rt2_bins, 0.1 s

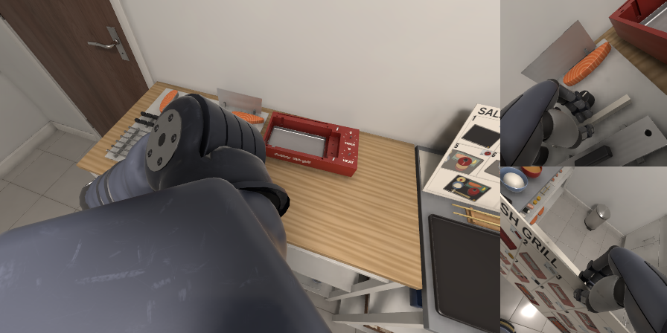R 417 -375 384, -16 14 -98, 73 -65 -21, 0, tips 15 39 124, 21 54 125, 3 50 126, -13 47 121, -27 50 109. L 154 659 25, 8 9 -99, -60 -79 -12, 7, tips 15 -36 124, 24 -58 125, 7 -58 125, -10 -40 66, -21 -39 59. Base. Head 73 56. Camera 72 67 695, 17 53 -83, 95 -30 0

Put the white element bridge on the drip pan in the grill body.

0 128 128 128 128 128 128 255 128 128 128 128 128 128 128 128 128 128 128 128 128 128 128 128 128 128 128 128 128 255 128 128 128 128 129 128 128 128 128 128 128 128 128 128 128 128 128 128 128 128
